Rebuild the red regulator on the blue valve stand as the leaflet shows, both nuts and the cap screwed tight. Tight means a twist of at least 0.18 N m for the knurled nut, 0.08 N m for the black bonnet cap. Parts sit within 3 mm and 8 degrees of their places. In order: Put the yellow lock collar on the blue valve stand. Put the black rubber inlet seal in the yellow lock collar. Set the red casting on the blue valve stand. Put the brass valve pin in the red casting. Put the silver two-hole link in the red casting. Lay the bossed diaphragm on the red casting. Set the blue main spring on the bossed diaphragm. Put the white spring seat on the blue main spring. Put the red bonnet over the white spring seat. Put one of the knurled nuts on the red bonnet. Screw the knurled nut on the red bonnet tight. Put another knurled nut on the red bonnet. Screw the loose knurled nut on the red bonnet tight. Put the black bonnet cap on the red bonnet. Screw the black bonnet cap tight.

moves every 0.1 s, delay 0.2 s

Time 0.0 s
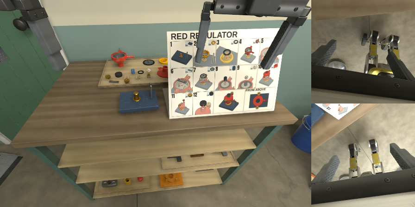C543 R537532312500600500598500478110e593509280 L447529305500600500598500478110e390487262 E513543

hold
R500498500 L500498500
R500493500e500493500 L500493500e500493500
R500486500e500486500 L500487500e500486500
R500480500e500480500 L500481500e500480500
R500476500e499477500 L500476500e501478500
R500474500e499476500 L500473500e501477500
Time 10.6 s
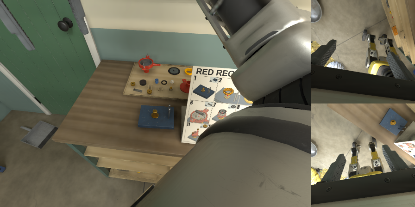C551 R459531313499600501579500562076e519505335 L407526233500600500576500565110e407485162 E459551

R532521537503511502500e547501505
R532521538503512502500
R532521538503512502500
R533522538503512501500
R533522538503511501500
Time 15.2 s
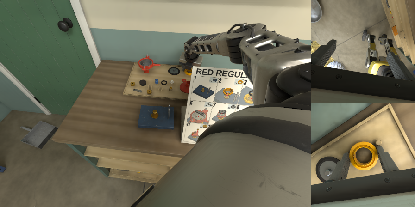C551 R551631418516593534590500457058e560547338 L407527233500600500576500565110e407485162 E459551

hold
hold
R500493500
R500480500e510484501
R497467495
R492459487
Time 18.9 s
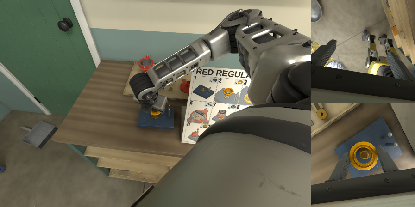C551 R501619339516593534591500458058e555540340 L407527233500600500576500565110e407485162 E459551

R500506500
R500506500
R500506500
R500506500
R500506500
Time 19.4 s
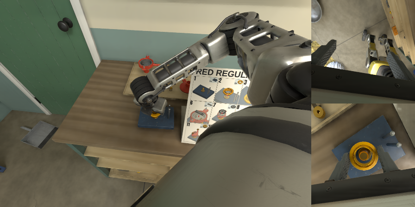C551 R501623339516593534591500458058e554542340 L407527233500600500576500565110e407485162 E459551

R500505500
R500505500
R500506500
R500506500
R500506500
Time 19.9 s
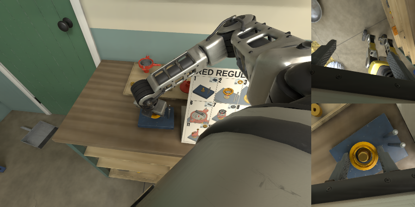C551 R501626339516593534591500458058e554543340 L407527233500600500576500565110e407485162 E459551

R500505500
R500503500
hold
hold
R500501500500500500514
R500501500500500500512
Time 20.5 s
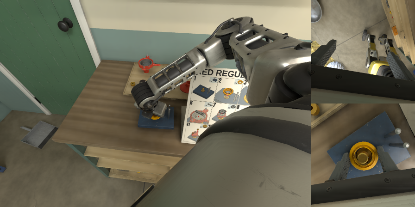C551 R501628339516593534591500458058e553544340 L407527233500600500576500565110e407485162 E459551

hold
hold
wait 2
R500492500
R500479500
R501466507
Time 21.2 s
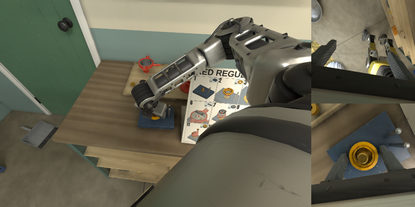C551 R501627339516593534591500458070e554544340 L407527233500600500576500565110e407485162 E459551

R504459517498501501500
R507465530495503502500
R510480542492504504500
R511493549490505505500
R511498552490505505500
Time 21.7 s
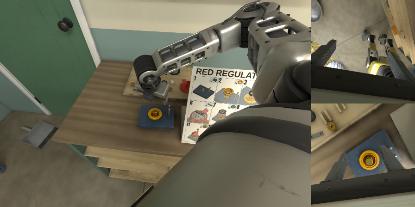C551 R503611349514595529590500456070e561536340 L407527233500600500576500565110e407485162 E459551

R510500552491505505500
R511500552492505505500
R511502552492505505500
R511505552491505506500
R509514546492504506500
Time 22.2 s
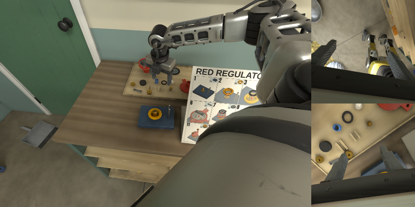C551 R509610379506599509585500447070e565535339 L407527233500600500576500565110e407485162 E459551

R507526536495503504500
R505532523498502502500
R502530511
R501521504
hold
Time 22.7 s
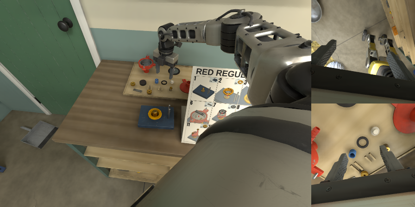C551 R513621395499600500582500442070e554541340 L407527233500600500576500565110e407485162 E459551

hold
R500500500
hold
R500504500499500500473
R501510500
R501515500
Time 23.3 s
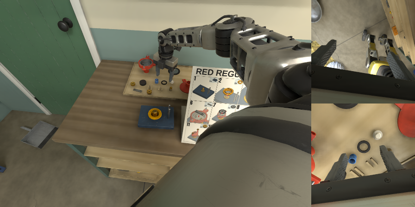C551 R512625396500600501582501442070e552544340 L407527233500600500576500565110e407485162 E459551

R501517499500500499500
R500515500
R500512500
R500507500
hold
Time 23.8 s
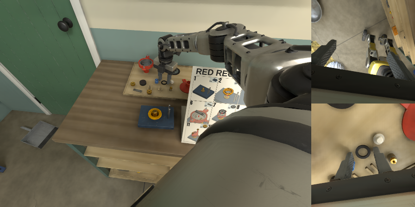C551 R513632396500600500582499442043e548548340 L407527233500600500576500565110e407485162 E459551

hold
hold
R500501500500500500481
hold
hold
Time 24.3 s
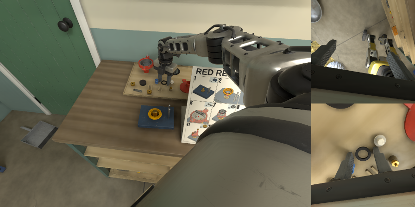C551 R513633396500600500582500442041e547549340 L407527233500600500576500565110e407485162 E459551

hold
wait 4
R500495500
R500482500
R499469496e517478503
R498460487
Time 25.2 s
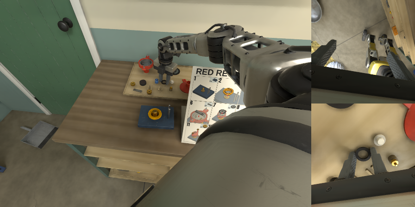C551 R513632395500600500582500442032e548548340 L407527233500600500576500565110e407485162 E459551

R495465474
R492479461
R490491453
R489495450
R489496450499499500500
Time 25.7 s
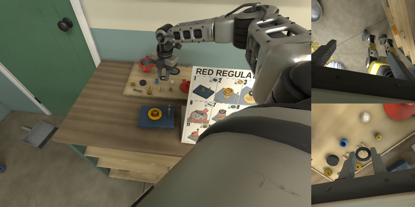C551 R509616380500600501582500442032e563537339 L407526233500600500576500565110e407484162 E459551

R489496450
R489496450
R489496449
R490499451
R490502455
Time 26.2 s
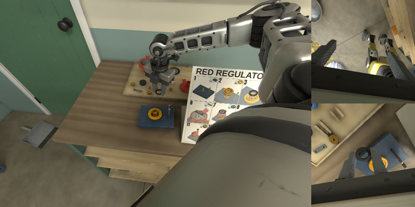C551 R504614356500600500582500443032e569535337 L407526233500600500576500565110e407484162 E459551

R492508465
R496515480e494504502
R498515492e494502502
R499508498
R500502500500499500500
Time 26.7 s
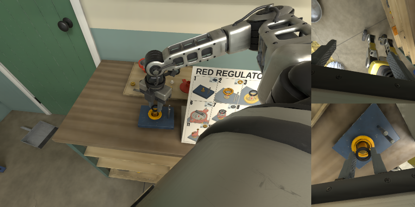C551 R501618338500600500582499443032e568537337 L407527233500600500576500565110e407485162 E459551

hold
hold
R500501501
R499503501
R499505500
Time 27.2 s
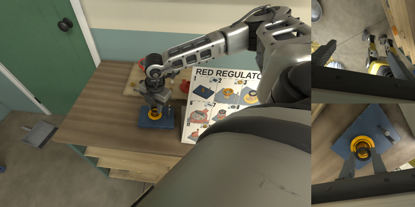C551 R500619338500600500583500444032e567538337 L407527233500600500576500565110e407485162 E459551

R499506500
R500506500
R500506500
R500506500
R500506500
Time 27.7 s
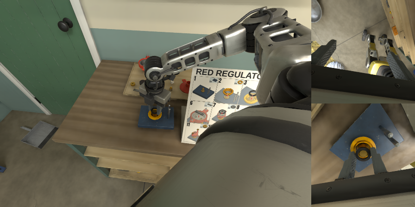C551 R500622338500600500583500444032e566539338 L407527233500600500576500565110e407485162 E459551

R500506500
R500506500
R500505500
R500503500
hold
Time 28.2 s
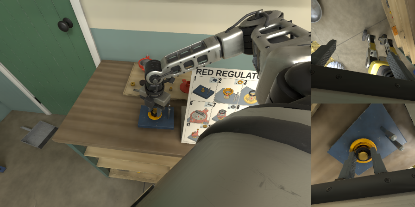C551 R500625338500600500583500444032e565540338 L407527233500600500576500565110e407485162 E459551

hold
R500500500500500500540
R500500500500500500540
R500500500500500500540
R500500500500500500534
hold
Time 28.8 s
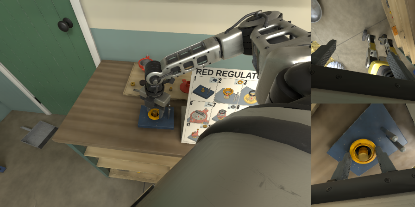C551 R500626338500600500583500444072e565540338 L407527233500600500576500565110e407485162 E459551

hold
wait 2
R500498500
R500488500
R500475500
R500462501
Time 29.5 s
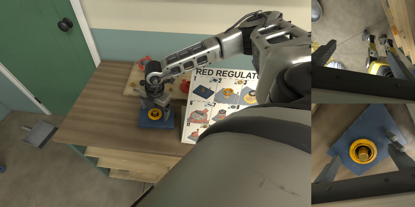C551 R500625338500600500583500444102e566540338 L407527233500600500576500565110e407485162 E459551

R499455503
R498461513502496499500
R497473525504491497500
R496486536506487496500
R495495542507484496500
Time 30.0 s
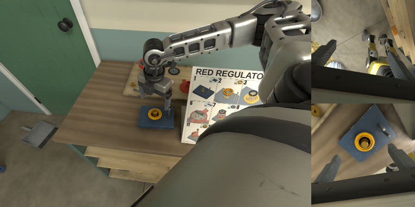C551 R500607341500600501584500445102e569534337 L407527233500600500576500565110e407485162 E459551

R494498544507483497500
R494499545508484498500e489496504
R494499545508484498500e488495504
R494499545508484498500
R493498545509484499500
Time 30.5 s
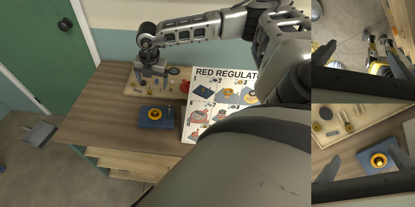C551 R497603362504599514596500471102e563532339 L407527233500600500576500565110e407485162 E459551

R493498544509484500500
R493499544509484500500
R492499545508483500500
R492498545508483501500
R492498544509484502500
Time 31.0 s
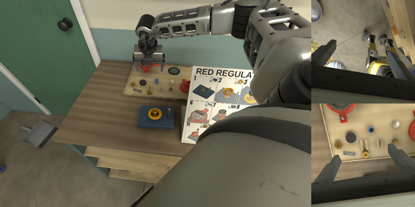C551 R494602386500596529600500500102e557532341 L407526233500600500576500565110e407484162 E459551

R492499544509484502500
R491499543508484502500
R492501541508484503500
R493505536508485503500
R495512525505490502500
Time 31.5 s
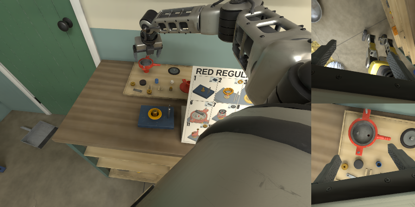C551 R489601410487590541595500530102e550534342 L407526233500600500576500565110e407484162 E459551

R497518513
R498514505
hold
hold
hold
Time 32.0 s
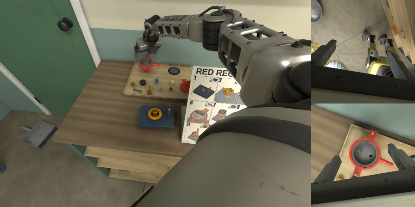C551 R487607421478587544590500544102e542540342 L407526233500600500576500565110e407484162 E459551

R500508500501499501500
R500516500
R501519500
R500517500
R499516500
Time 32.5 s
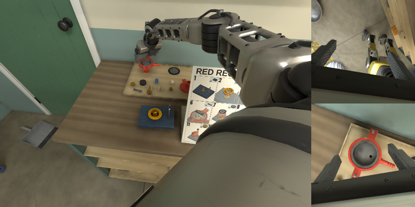C551 R487610421477586545589500545102e541542341 L407526233500600500576500565110e407484162 E459551

R499516500
R500514500
R500511500
R501506500
hold
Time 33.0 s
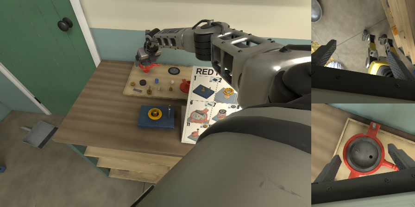C551 R487619421477586545589500545102e537548340 L407526233500600500576500565110e407484162 E459551

hold
hold
R500499500500500500460
R500499500500500500460
R500500500500500500460
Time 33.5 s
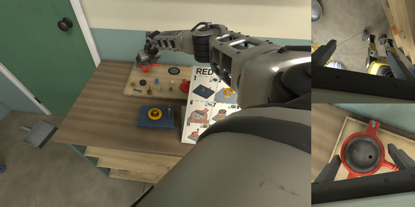C551 R487620421477586545589500545102e537548340 L407526233500600500576500565110e407484162 E459551

R500500500500500500490
R500500500500500500490
R500500500500500500490
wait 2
R500498500
R500487500
R500473499
R501462491500500500500
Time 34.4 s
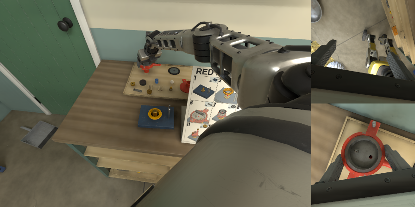C551 R487620421477586545589500545084e537548340 L407526233500600500576500565110e407484162 E459551

R503460479
R506471465500499500500
R508485454
R508495448e538486493
R508497447499499500500e534491491
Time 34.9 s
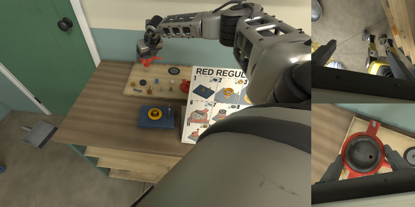C551 R489603410477586545589500545084e552537341 L407526233500600500576500565110e407484162 E459551

R508497446499498500500e531496490
R508497447e527498490
R508497447500499500500e524497490
R508497447
R508497447500499500500
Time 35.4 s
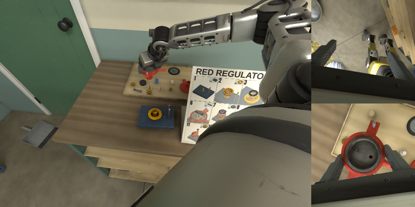C551 R493602382476586545588500547084e570533337 L407527233500600500576500565110e407485162 E459551

R508498447
R508497447499499500500
R508498448499498500500
R508501450
R507505455
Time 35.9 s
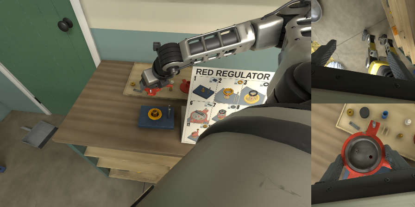C551 R498600352475586544587500549084e581533331 L407527233500600500576500565110e407485162 E459551

R504511470
R501516486
R501513495
hold
hold
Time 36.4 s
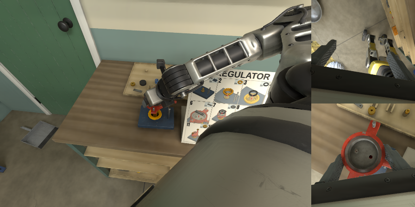C551 R500606338475586544587500549084e581536331 L407527233500600500576500565110e407485162 E459551

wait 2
R499501500
R499504500
R499505500501500500500
R499505500
R500505499
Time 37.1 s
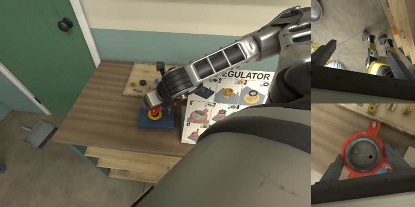C551 R500607338475587543587500549084e580536331 L407527233500600500576500565110e407485162 E459551

R500505499
R500505500
R500505500
R500505500
R500505500
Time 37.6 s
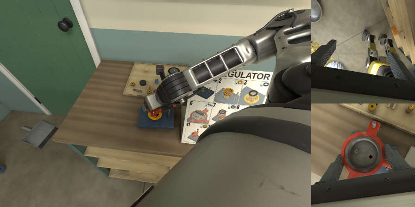C551 R500610338475586544587500549084e579538332 L407527233500600500576500565110e407485162 E459551

R500505500
R500505499e498499502
R500505499e498499502
R500504500e497501501
R500504500
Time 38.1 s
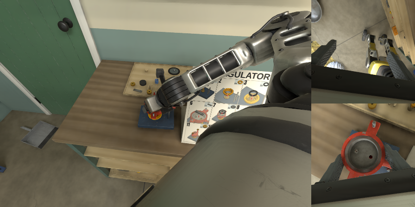C551 R500613338475586544587500549084e578539332 L407527233500600500576500565110e407485162 E459551

hold
hold
hold
R500500500500500500514
R500500500500500500512
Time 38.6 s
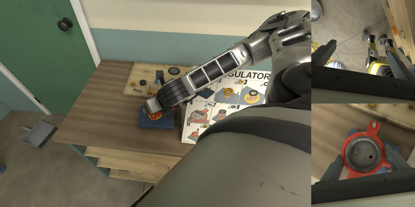C551 R500615338475586544587500549084e577539333 L407526233500600500576500565110e407484162 E459551

hold
hold
hold
hold
R500492500
R500479500
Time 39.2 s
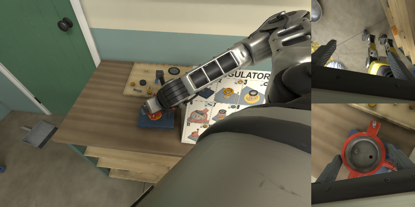C551 R500615338475586544587500549096e577539333 L407526233500600500576500565110e407484162 E459551

R500469503499502500500
R501467510497505499500
R501475518495509498500
R501486525493514497500
R502495527492516496500
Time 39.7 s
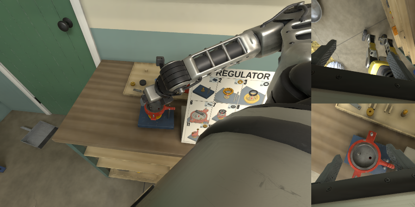C551 R500602341478588543589501545096e580535332 L407526233500600500576500565110e407485162 E459551

R503500527491516497500
R505503525491516498500
R508508522491517498500
R510513520492517499500
R512517518492517499500
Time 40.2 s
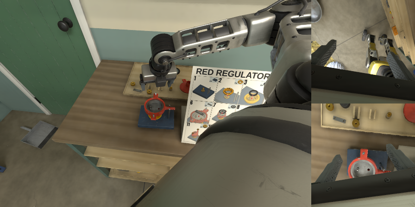C551 R502601355494594532599501517096e576533334 L407526233500600500576500565110e407484162 E459551

R514518518492517500500
R515518520491517501500
R518518523491517501500e498500501
R520517526491516502500
R521515529491516503500
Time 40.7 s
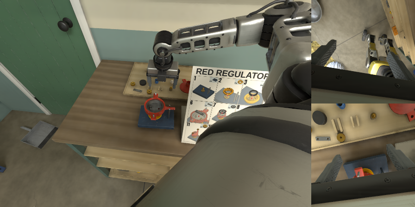C551 R510611366502599515598500482096e573534335 L407526233500600500576500565110e407484162 E459551

R523515530491516503500
R519516525493513503500
R512520516496508502500
R506517507
R502508503500501500500
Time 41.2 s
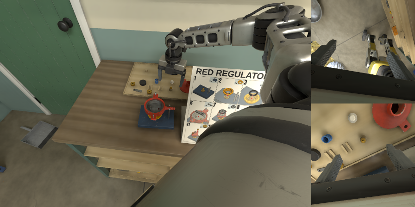C551 R520619379499600501591501459096e572536336 L407527233500600500576500565110e407485162 E459551

hold
hold
hold
R500506499500500499460
R500512499499500499460
R500515499499500499460
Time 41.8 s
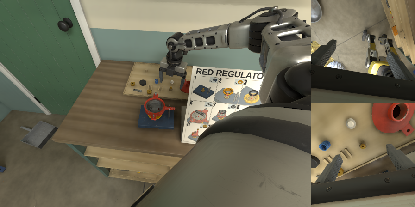C551 R521622380499600501590501457096e570538336 L407527233500600500576500565110e407485162 E459551

R500514500500500500466
R500511500
R500508500
R500504500
hold
